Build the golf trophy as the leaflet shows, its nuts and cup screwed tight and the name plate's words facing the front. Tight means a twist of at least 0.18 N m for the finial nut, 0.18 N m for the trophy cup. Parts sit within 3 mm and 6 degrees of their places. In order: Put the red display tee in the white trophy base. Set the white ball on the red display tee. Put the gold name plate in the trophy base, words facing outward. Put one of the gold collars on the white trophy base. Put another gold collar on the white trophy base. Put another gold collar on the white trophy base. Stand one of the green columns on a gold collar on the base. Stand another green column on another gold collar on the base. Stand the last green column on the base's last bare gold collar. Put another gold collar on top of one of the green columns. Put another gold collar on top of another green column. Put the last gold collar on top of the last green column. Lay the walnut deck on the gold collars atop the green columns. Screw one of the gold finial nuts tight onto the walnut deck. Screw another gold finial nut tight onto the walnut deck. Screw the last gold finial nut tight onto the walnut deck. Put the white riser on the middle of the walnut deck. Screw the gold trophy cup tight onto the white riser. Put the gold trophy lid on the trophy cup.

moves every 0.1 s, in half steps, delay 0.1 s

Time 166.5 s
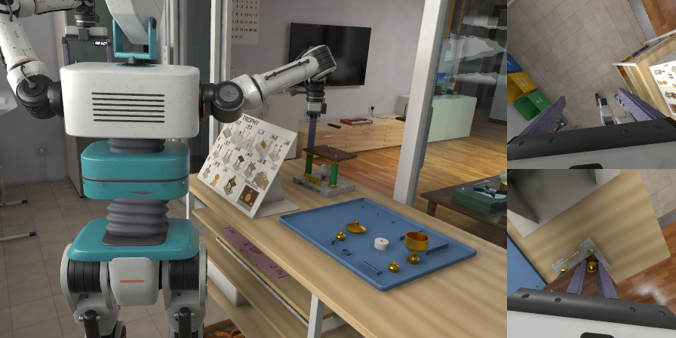C518 R561603639500600500523500597025e549519567 L358547628500600500599500510128e324494563

R500504500500606500500
R500504500500608500500
R500504500500608500500
R500504500500606500500
R500504500500606500500
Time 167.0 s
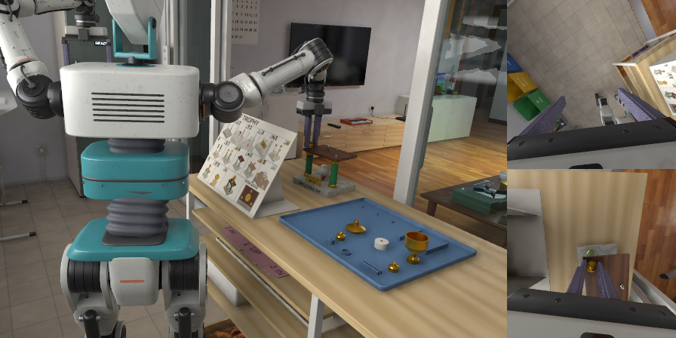C518 R561603639500600500595500531025e546514569 L358547628500600500599500510128e324494563

R500504500500608500500
R500504500500608500500
R500504500500608500500
R500504500500608500500
R500504500500606500500
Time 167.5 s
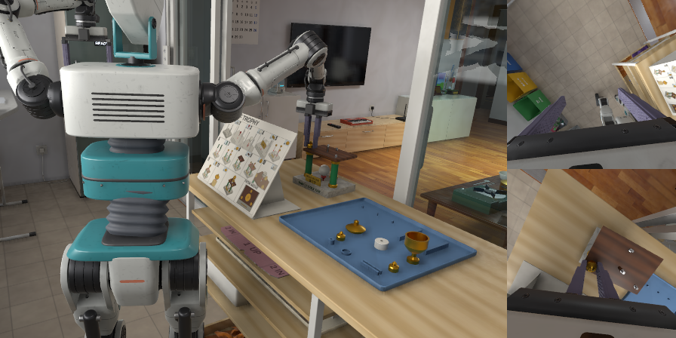C518 R561603639500600500576500435025e541510571 L358547628500600500599500510128e324494562

R500504500500606500500
R500504500498608501500
R500504500498608501500e480490514
R500504500500606500500e491494505
R500504500500606500500e498500501
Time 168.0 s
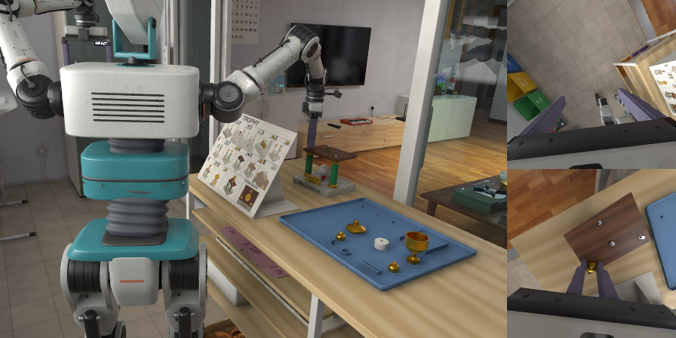C518 R561603639500600500485500401024e536506575 L358547628500600500599500510128e324494562

R500504500500608500500e498500501
R500504500500608500500e500500503
R500504500498600501500
R500504500498562501500
R500504500500522500500
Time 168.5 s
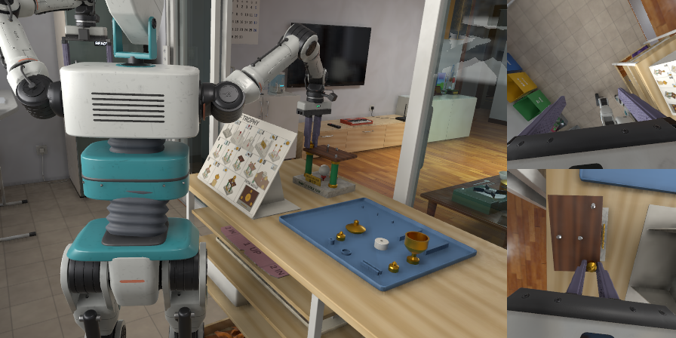C518 R561603639500600500409500459024e535505576 L358547628500600500599500510128e324494562

hold
hold
R500504500500500500510
hold
hold
hold
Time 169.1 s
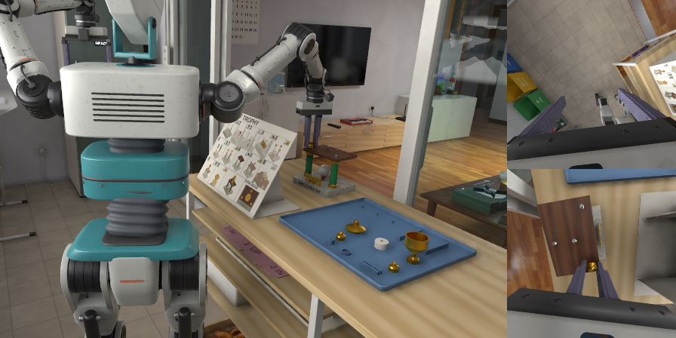C518 R561603639500600500405500467032e534504576 L358547628500600500599500510128e324494563

R500502500500492500500
R499500498500454500500
R500498500500416500500
R500500500500398500500
R500500500500394500500
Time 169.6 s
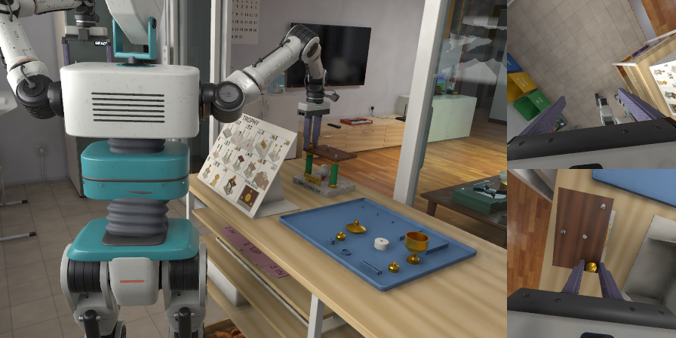C518 R560604639500600500428500430034e536506575 L358547628500600500599500510128e324494562

R500500500500394500500
R500500500500394500500
R500500500500396500500
R502500499502396499500
R501500502503394500500
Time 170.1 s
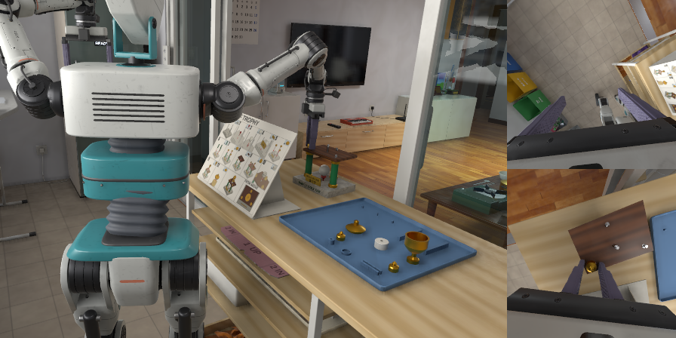C518 R560604639500600500522500402034e542511571 L358547628500600500599500510128e324494562

R500500500500394500500
R500500500500394500500
R500500500500394500500
R500500500500396500500
R499502498500396500500
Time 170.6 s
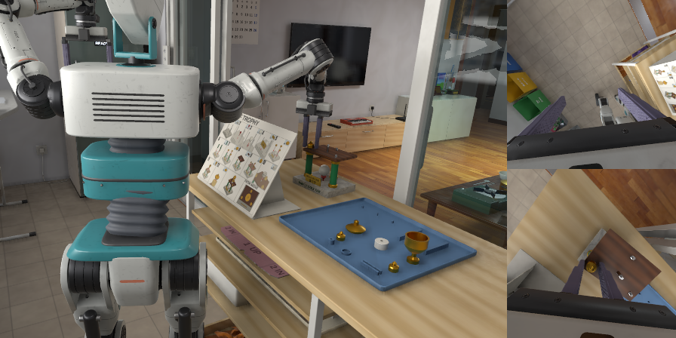C518 R561603639500600500591500459034e546515568 L358547628500600500599500510128e324494562

R500500500500394500500
R500500500500394500500
R500500500500394500500
R500500500500394500500
R500500500500394500500
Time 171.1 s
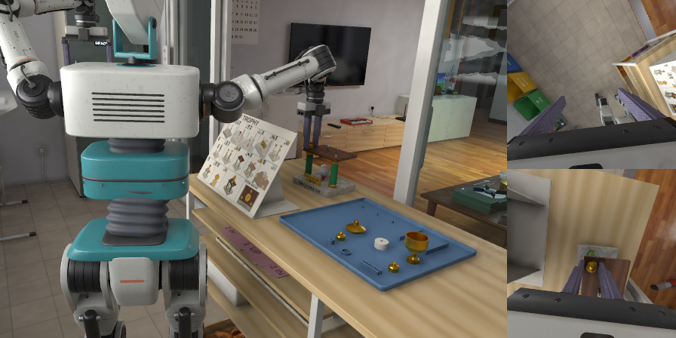C518 R561604639500600500577500564034e549519567 L358547628500600500599500510128e324494562

R500500500500394500500
R500500500500396500500e509518495
R500500500500396500500
R500502500500394500500
R500500500500394500500
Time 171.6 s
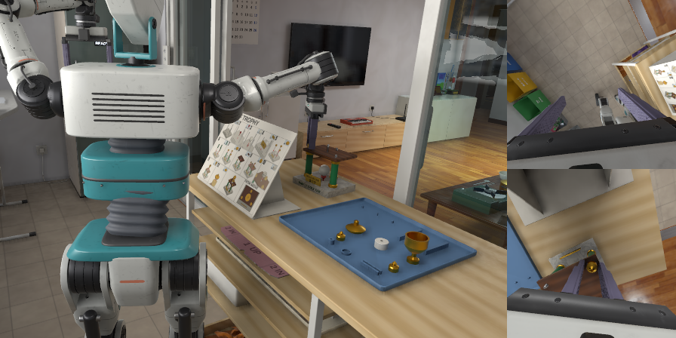C518 R561604639500600500486500599034e551523566 L358547628500600500599500510128e324494562

R500500500500394500500
R500500500500402500500
R500500500500440500500
R500500500500480500500
hold
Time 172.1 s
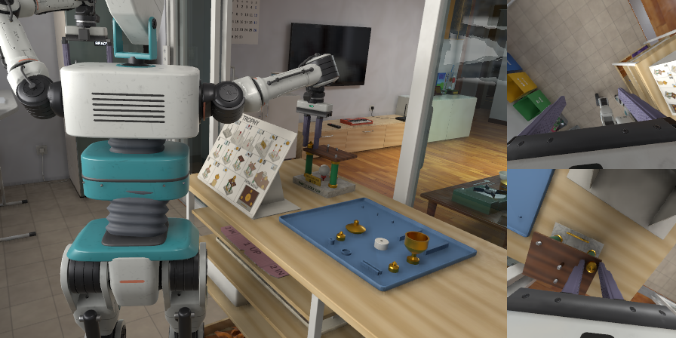C518 R561604639500600500421500561034e552525565 L358547628500600500599500510128e324494562

R500500500500500500483
hold
hold
hold
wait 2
R500500500500508500500
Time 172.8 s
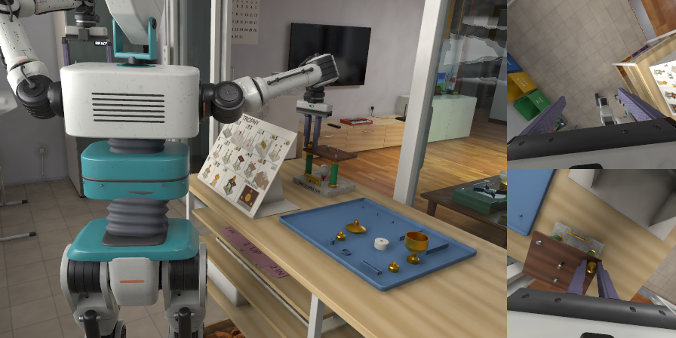C518 R560604639500600500420500560024e552525565 L358547628500600500599500510128e324494562

R500500500500546500493
R500500500500586500504
R500502500500602500500e498496501
R500502500500604500500
R500502500498606501500
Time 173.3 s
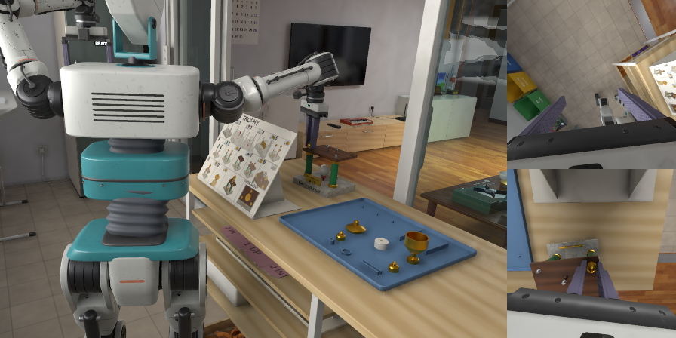C518 R560604639500600500473500596024e551523565 L358547628500600500599500510128e324494562

R500504500498606501500
R500504500500606500500
R502504499500606500500
R502504499500606500500e497494503
R502504499498606501500
